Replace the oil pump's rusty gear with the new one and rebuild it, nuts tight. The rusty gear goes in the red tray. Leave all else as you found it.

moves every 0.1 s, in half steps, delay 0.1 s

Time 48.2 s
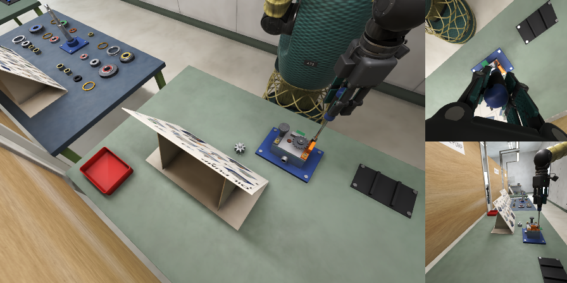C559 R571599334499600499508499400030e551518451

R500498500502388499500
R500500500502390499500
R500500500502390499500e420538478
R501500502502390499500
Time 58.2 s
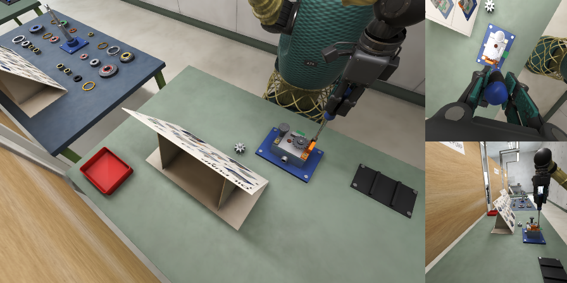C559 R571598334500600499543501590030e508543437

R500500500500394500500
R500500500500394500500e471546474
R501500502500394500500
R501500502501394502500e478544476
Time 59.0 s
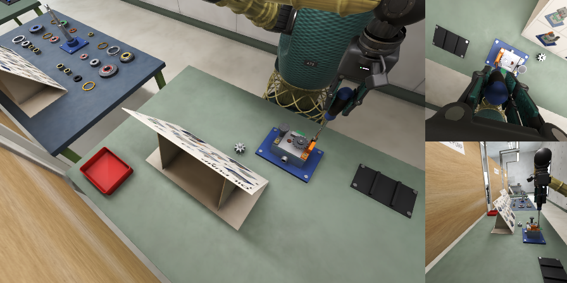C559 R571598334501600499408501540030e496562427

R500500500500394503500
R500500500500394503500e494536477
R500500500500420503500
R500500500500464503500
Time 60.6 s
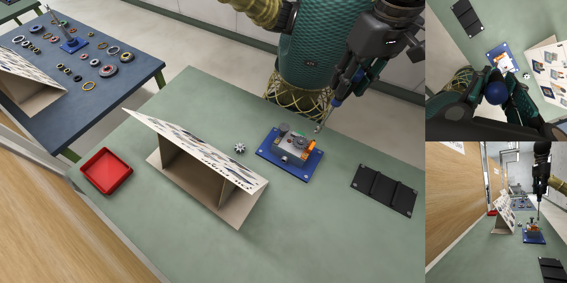C559 R569583335500600500400500500030e499560426

R483484500498600501500e514460530
R485490503500600500500e510468527
R484496502499600498500e511466529
R484498502500600500500e514466530
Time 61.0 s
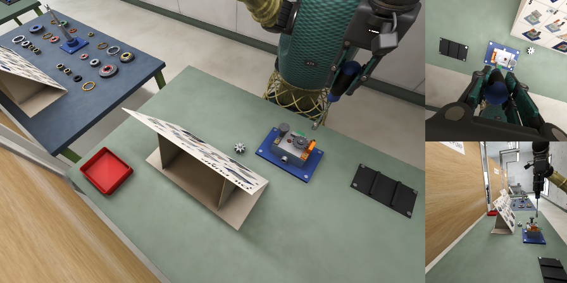C559 R566580335500600500427500568030e502550433

R485498503500600500500e517466527
R485500503500600500500e518464529
R484500502500600500500e521464529
R484498502500600500500e524464527
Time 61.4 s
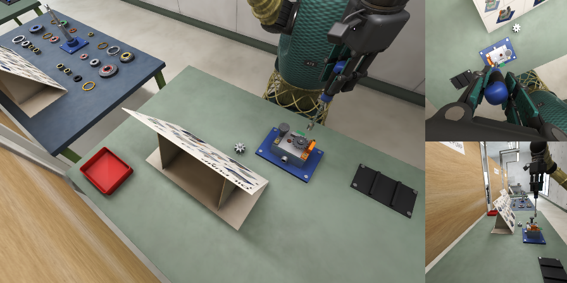C559 R562580335500600500494500600030e505543440

R486498500498600501500e527466527
R487498502498600501500e529466526
R485498503500600500500
R484498502500596500500
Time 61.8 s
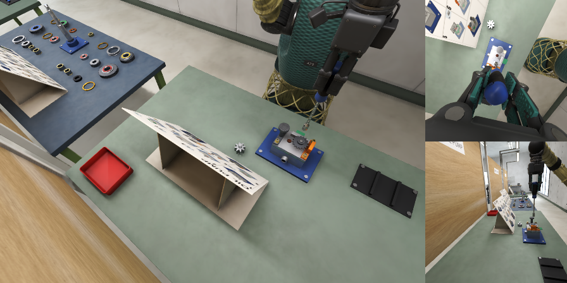C559 R559580336500600499564500577030e511536446

R486498500500592500500e523478518
R487498502500590500500e519482513
R484500502500594500500e529476516
R485498503500598500500e541470520
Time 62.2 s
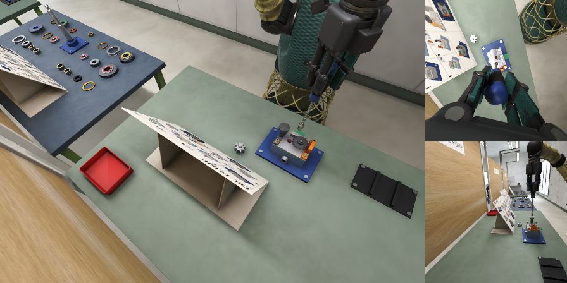C559 R555580336500600500599500517030e517530450

R487498502500600500500e548468519
R486498500500600500500e552468517
R484500502500600500500e553470516
R485500503501600502500e557474514
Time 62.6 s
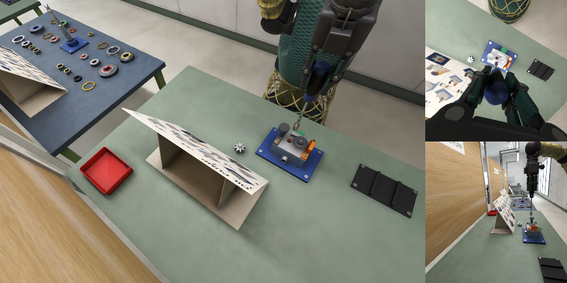C559 R552580336501600500583499445030e526523454

R485498503501600502500e558476512
R484498502498600501500e561478510
R484500502498600501500e565480508
R485502503501600502500e567482504
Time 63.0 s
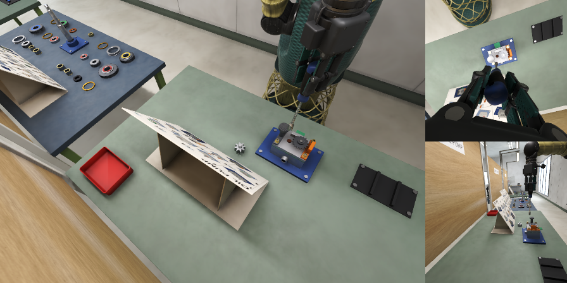C559 R548580337500600499522499403030e539518457

R484508502501600502500e568484498
R484520502500600500500e568490495
R484536502500600500500e570494492
R487550502500588500500e562498487
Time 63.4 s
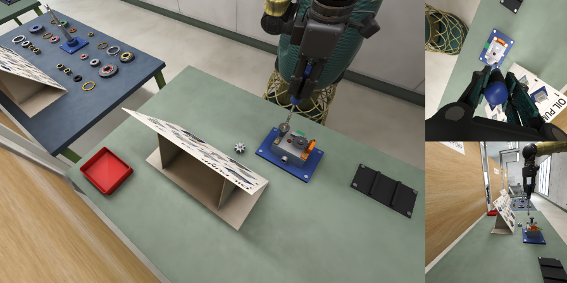C559 R545584337501600500449500414030e553515457

R491558501500558503500e542502487
R496550501500528503500
R498526501500510500500
R501506502
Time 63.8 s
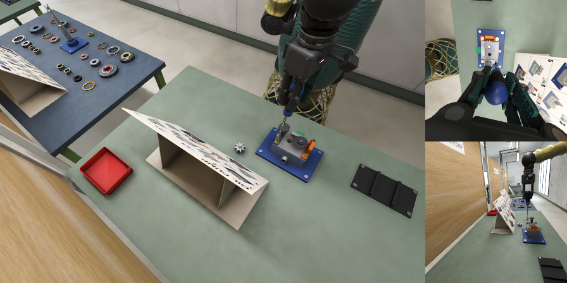C559 R543595337500600499421500439030e562515455

hold
hold
R500504500
R500510503499502498500
R500510503
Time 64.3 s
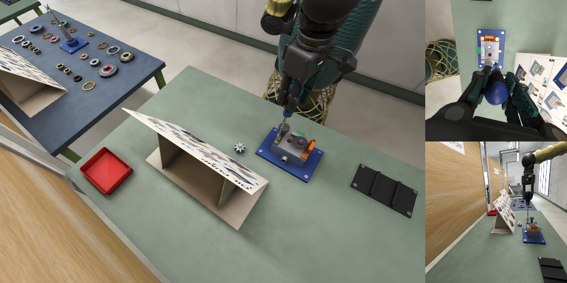C559 R543595337500600500421500439030e562515454

R500506500
hold
hold
R502502499
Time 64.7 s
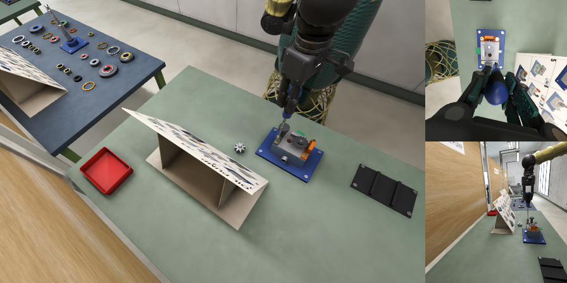C559 R543597338501600499420500440030e562515454

R502502496
hold
R502504499
R500502503
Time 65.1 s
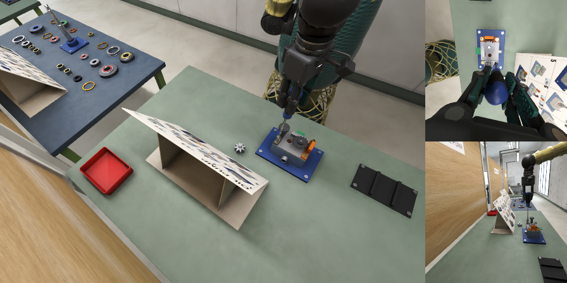C559 R543597337501600500420500440030e562515454

hold
hold
hold
R500506500
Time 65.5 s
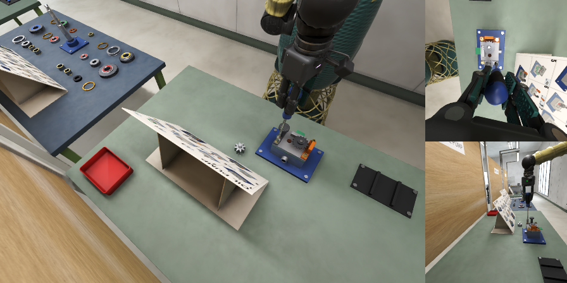C559 R543597337501600499420500440030e562515454

R500510503
hold
R500500500
hold
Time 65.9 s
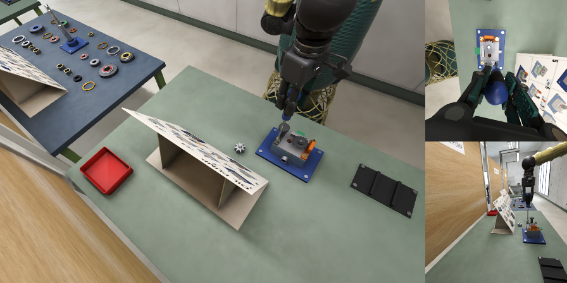C559 R543599338501600499420500440030e562515454

hold
R501500502500456500500
R501500502500410500500e422502512
R498500501500394500500
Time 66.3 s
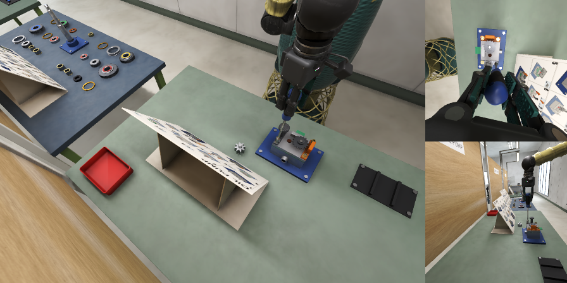C559 R543599337501600499429500430030e560515454

R500500500500392497500e403516508
R502498499500392497500
R501498502500394497500e406524503
R501498502500394497500
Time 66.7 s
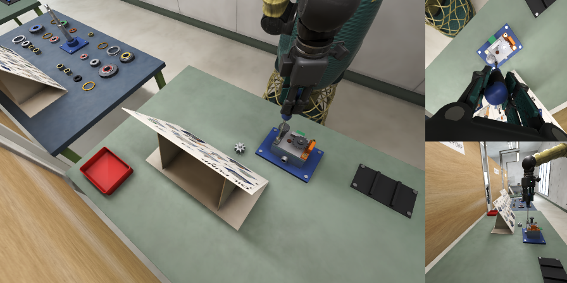C559 R543599337500600499502499400030e541518456

R501500502499394498500e413532498
R501500502500394497500
R500500500500394497500
R500498500500394497500e424540490
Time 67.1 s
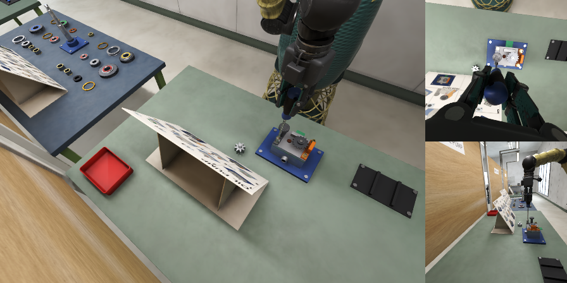C559 R543599338500600499573499432030e523524456

R502498499499392498500
R500500500500392497500e435544488
R501500502500394497500
R501500502499394498500e443546486
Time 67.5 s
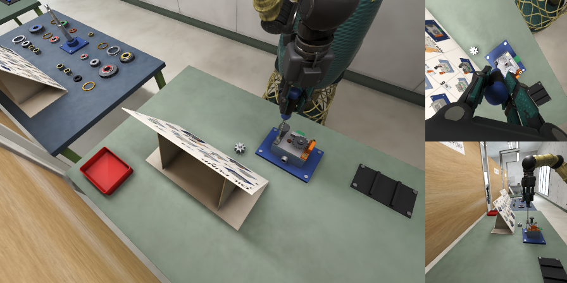C559 R543599337500600499600500506030e509532453

R503500500499394498500
R500500500500394497500e450548482
R502500499500394497500
R500500500499394498500e458546483
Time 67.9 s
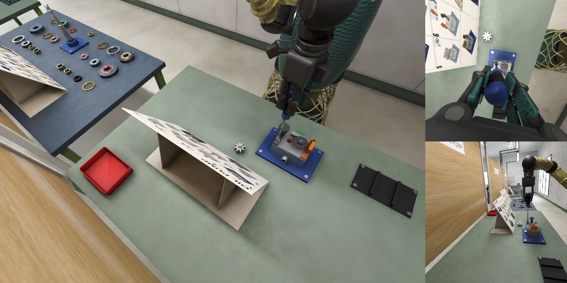C559 R543599337500600499565500576030e498542450

R503500500499392498500
R503500500499392498500e464544481
R503500500500394500500
R500500500500394500500e472542481
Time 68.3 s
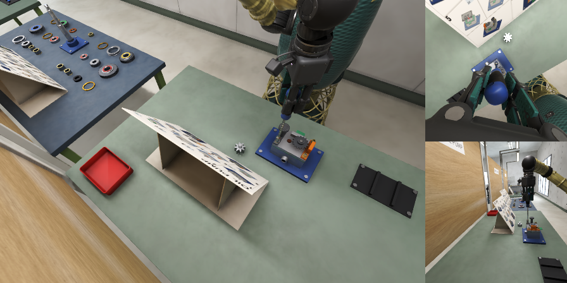C559 R543599337501600499490501599030e490551446

R500500500499394498500
R500500500499394498500e476542483
R501500502500392500500
R502500499500392500500e482540481
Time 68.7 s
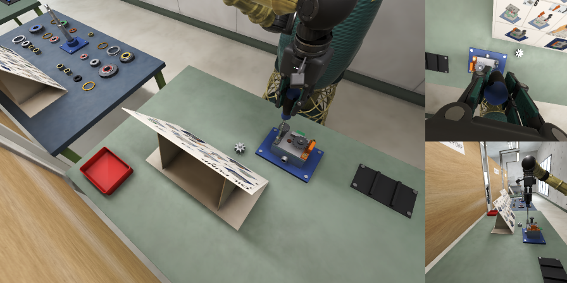C559 R543599338501600499422501562030e485559442

R500500500499394498500
R500500500499394498500e483538483
R501500502497400500500
R502500499498438501500
